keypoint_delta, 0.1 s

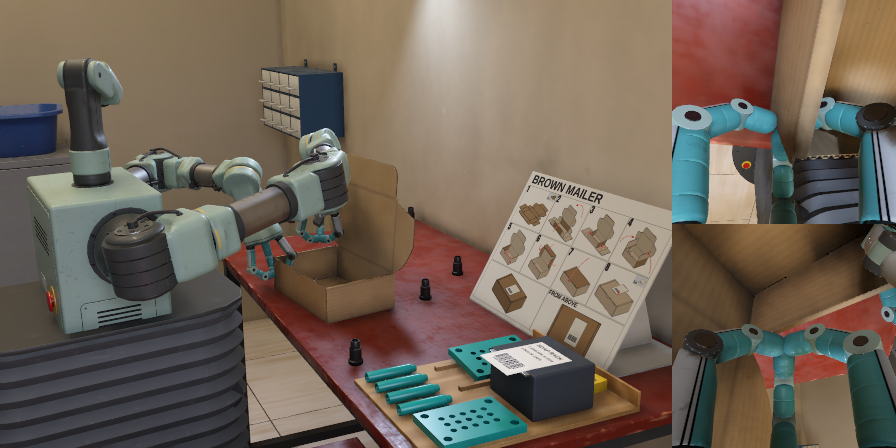R -52 504 1716, -5 94 34, -85 -22 49, 0, tips 0 -8 133, 6 4 134, -6 3 134. L -150 577 1669, 28 96 -8, 89 -29 -35, 8, tips 0 13 130, 11 -9 131, -7 -5 127. Base. Camera 604, -1 26 96, 100 3 0

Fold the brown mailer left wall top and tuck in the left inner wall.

R499499499t500503498i495498497m505497496 L500502500492503502506498496t500489493i481511483m516506486 B500500500
